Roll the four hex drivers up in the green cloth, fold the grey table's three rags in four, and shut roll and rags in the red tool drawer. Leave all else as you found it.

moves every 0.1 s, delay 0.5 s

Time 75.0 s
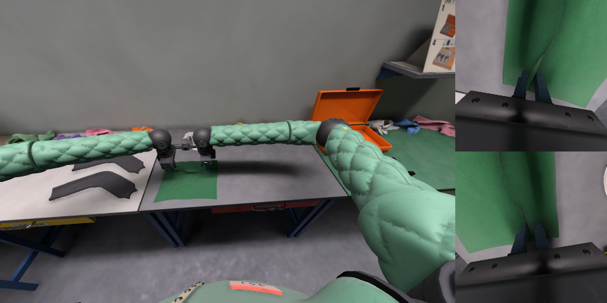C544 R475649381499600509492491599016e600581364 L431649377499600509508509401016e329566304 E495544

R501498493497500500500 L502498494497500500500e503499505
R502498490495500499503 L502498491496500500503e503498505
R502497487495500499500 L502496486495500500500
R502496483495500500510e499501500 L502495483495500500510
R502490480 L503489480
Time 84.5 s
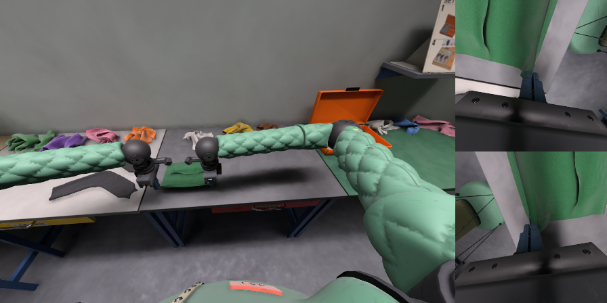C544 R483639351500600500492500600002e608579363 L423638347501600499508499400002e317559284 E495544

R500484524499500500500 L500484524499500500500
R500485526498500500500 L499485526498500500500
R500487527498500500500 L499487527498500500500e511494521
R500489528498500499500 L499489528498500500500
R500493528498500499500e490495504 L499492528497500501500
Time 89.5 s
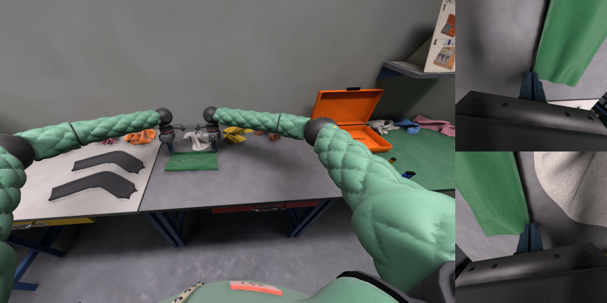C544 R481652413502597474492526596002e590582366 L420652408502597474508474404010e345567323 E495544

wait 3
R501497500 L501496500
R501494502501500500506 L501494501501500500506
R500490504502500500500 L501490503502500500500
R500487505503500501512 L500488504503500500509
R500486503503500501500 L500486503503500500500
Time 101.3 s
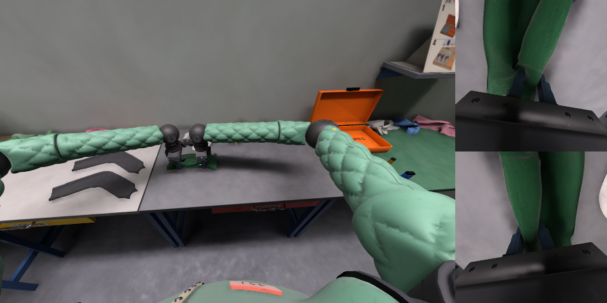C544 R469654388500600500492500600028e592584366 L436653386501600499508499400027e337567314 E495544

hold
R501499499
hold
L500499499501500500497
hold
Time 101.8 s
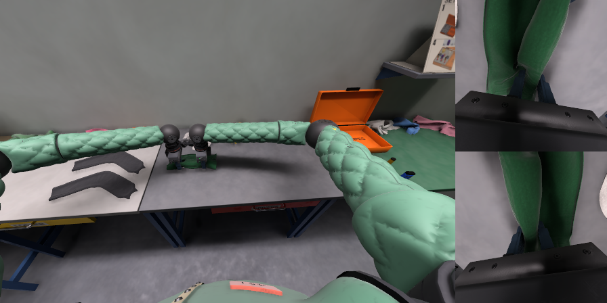C544 R469654388501600500492500600027e592584366 L436654386500600499508499400026e337567314 E495544

R501499499500500500497 L501499499500500500497
hold
hold
hold
hold
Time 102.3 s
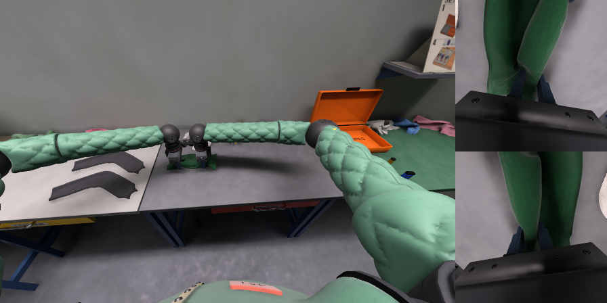C544 R469654388500600500492500600027e592584366 L436654386501600500509500400026e337568314 E495544

hold
R500497499 L501497499
R500496499 L501496499
R501493499 L501493498
R501490499 L501490498
R501487498 L501487497
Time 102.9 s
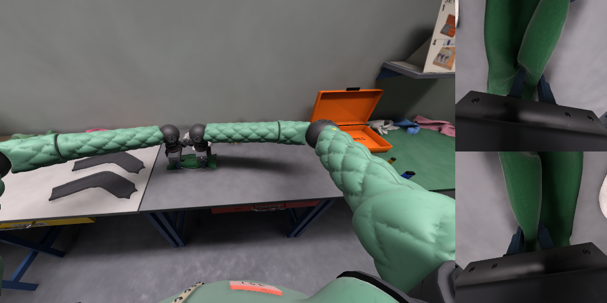C544 R469654388501600500492500600027e592584366 L436654386501600500509499400026e337568314 E495544

R501485498 L501485496
R501483497501501500500 L501483495501500500500
R501481497503501501500 L501482494503500500500
R502479494505500501500 L501479491504500500500
R502476490506500501500 L502477489505501501500
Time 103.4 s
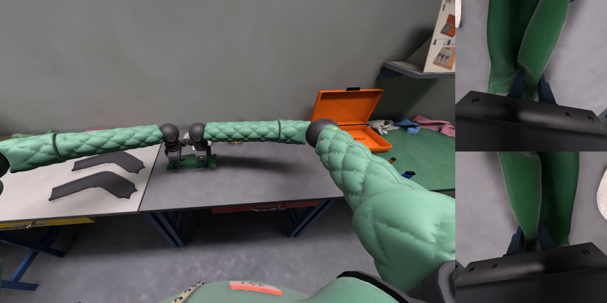C544 R469651388501600500492500600027e592582366 L436651386501600500509500400026e336566313 E495544

R502476486506500500500 L502475486506501501500e495489495
R502477484506500500500 L503476484506500501500
R502479482506500501500e501489502 L503479483506500500500
R502483482506500501497 L503483482506500500497
R502486480506500501500 L502486481507500501500
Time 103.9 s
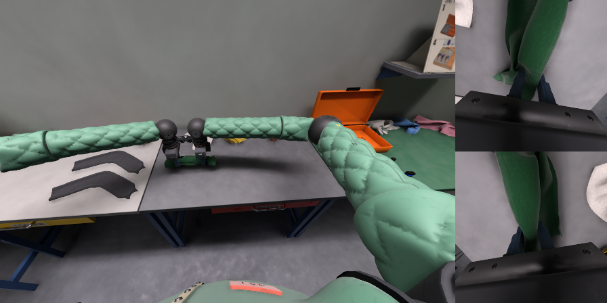C544 R469643386500600504492496600027e594578367 L436643383501600504509504400026e333563310 E495544

R502489480507500500497 L502489480507500501500
R503491482506500500500 L503492482506501501497
R502495490503500500497 L502495489503500500500
L502498496501500500497
R501500500500500500497 L501499500
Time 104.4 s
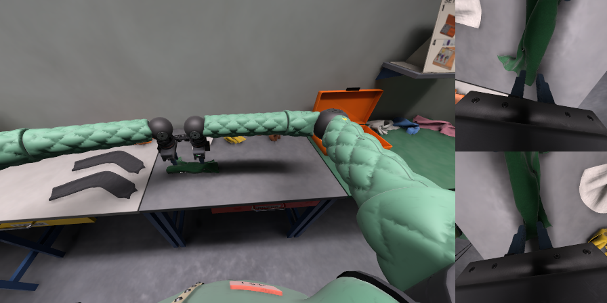C544 R469633378499599515492485599021e596573368 L437633375499599515509515402022e329559305 E495544

hold
hold
R501498498
hold
R502499500500500500506 L500499499500500500505
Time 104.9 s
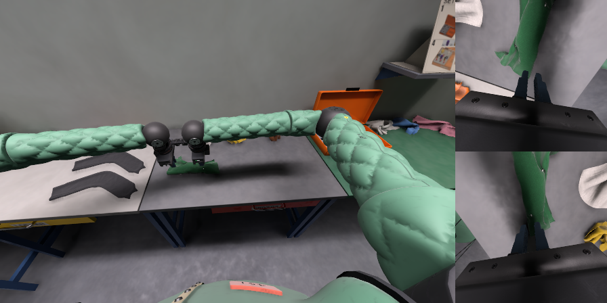C544 R470630373499598522492478597013e596572368 L438630370499598522508522403014e327559303 E495544

R503499501499500500500 L499499500499500500500
R506499502498500500522 L497498501498500500521
R510498504496500500500 L493497503496500500500
R514497507495500500522 L489498505495500500522
R517497509494500500500 L486498506494500500500
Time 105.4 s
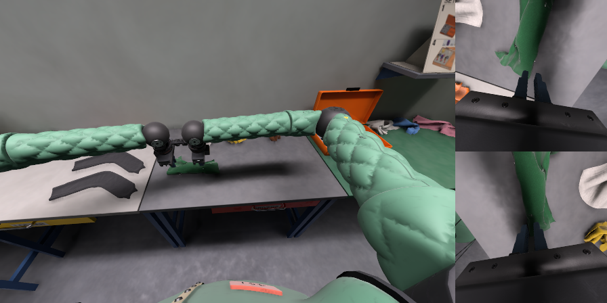C544 R470630373499598522492478597013e596572368 L437630370499598522508522403014e327559302 E495544

R519498509493500500523 L484498506493500500523
R521498510492500499500 L483497507492500500500
R520497509492500499518 L483497507492500499517
R517497509494500500500 L486497506493500499500
R515498507495500500505 L488497505494500500506
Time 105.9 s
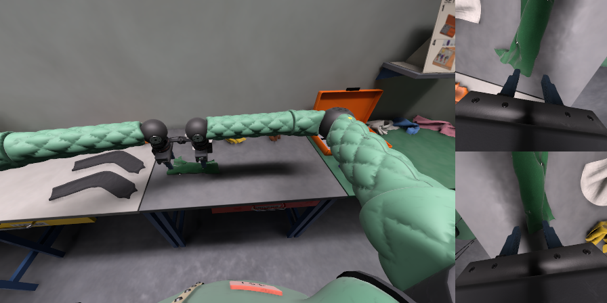C544 R474630375499599516492484598057e601572366 L433630372499599516508516402057e326558301 E495544

R510498504496500500500 L492497503
R507498502 L495498502498500500500
R503498501499500500500
hold
hold
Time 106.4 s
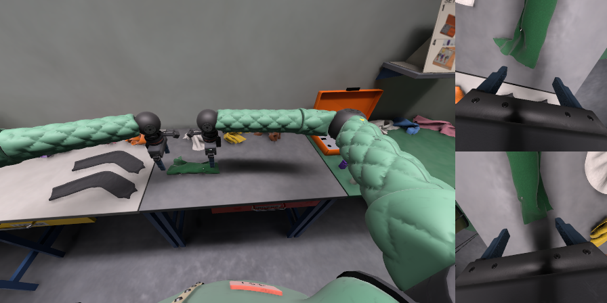C544 R483630380499600503492497600100e609572364 L425630375500600503508503400100e325557299 E495544

hold
R500500501500500500496 L503500503500500501496
R499502505500500500484 L505502509500500501485
R497505511 L508505520e514504521
R495508516500500500468 L510508528500500500486e518505526
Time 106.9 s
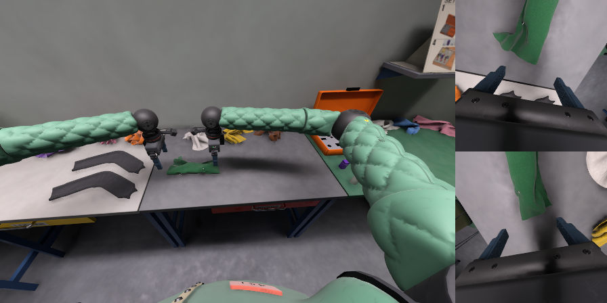C544 R485629381500600500492500600100e610572363 L423629376500600500508500400100e324557299 E495544

R493511519 L513510534e522505531
R493514520500500500483 L514513536501500500485
R493513519 L513512535
R494513516501500500484e487506503 L512513530501500500486
R495513512e488504503 L509512523
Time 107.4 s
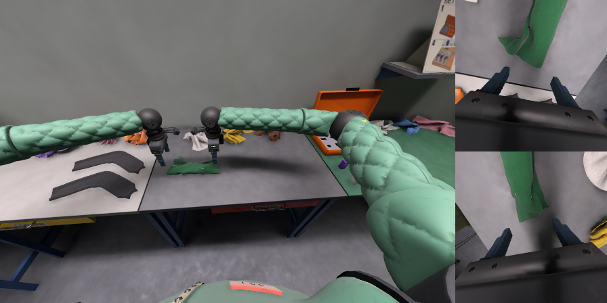C544 R484632386500600500492500600068e608573364 L425632384500600500508500400071e329558305 E495544

R496512509501500500491 L508513517500500500492
R498513505 L505513511
R500514502 L504514505
R501514501 L502513501
R501514500 L502514499
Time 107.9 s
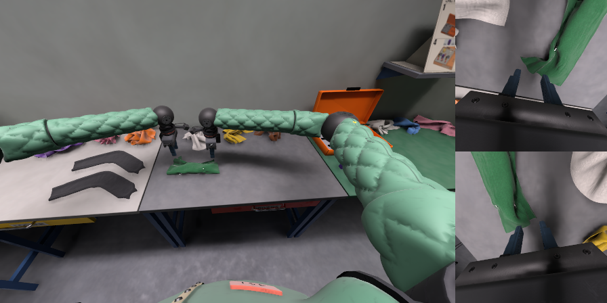C544 R480639395500600500492500600035e602575365 L431639400500600500508500400042e338561317 E495544

R501514498 L502514500
R501514498 L502514500
R501513499 L502513500e507507506
R501511500 L501511499
R501507499 L501507499
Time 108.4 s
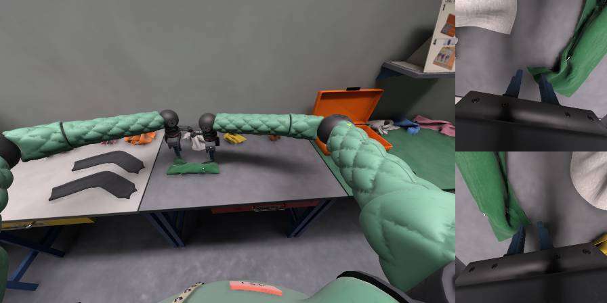C544 R479647397500600500492500600026e601579365 L433647403500600500508500400034e341565320 E495544

R501504499 L501505498
R501501499
hold
hold
R501501499500500501496 L501499500500500500494
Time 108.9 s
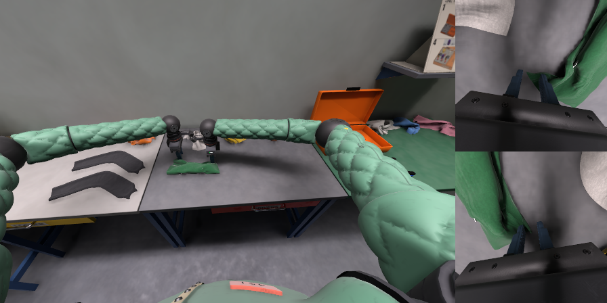C544 R479654396500600500492500600026e600582364 L433654404500600500508500400034e342567320 E495544

hold
R501500498 L501499499
hold
R501500499500500500496 L501499499501500500493
hold
R501500498
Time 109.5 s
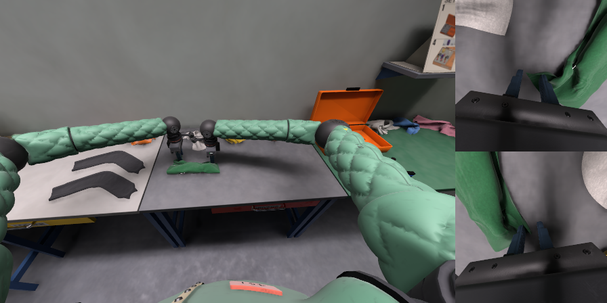C544 R479654397500600500492500600025e601583364 L433654404500600500508500400034e343568321 E495544

hold
hold
R501500499500500500496 L501499499500500500495
hold
hold
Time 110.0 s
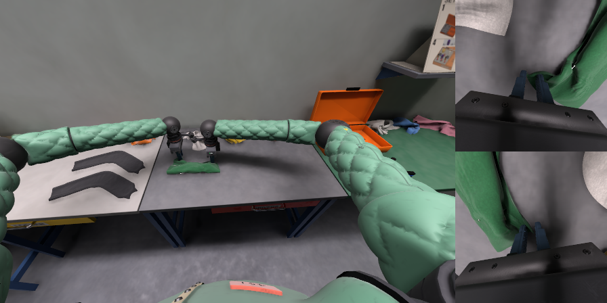C544 R479654396500600500491500600018e601583364 L433654404500600500508500400021e342568320 E495544

hold
R501500498501501500496 L501499498500500501494
hold
hold
hold
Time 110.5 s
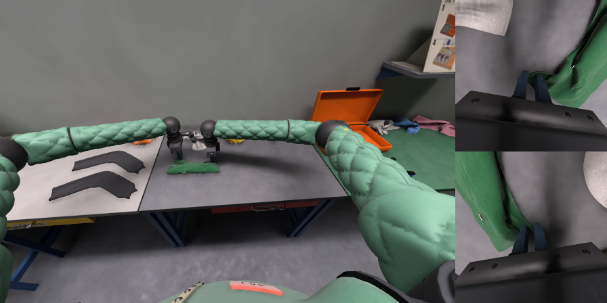C544 R479654396500600500491500600014e600583364 L433654404500600500508500400016e342568320 E495544

R501500498500500500497 L501499499500500500497
hold
R501501498500500500503 L501499499500500500503
hold
R501501498500500500495 L501499499500500500495
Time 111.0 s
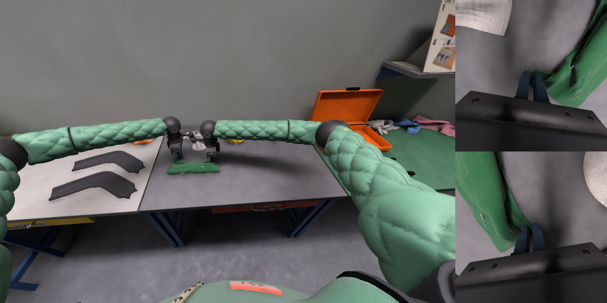C544 R479654396500600500492500600009e600583364 L433654403500600500508500400010e342568321 E495544

hold
hold
hold
hold
hold
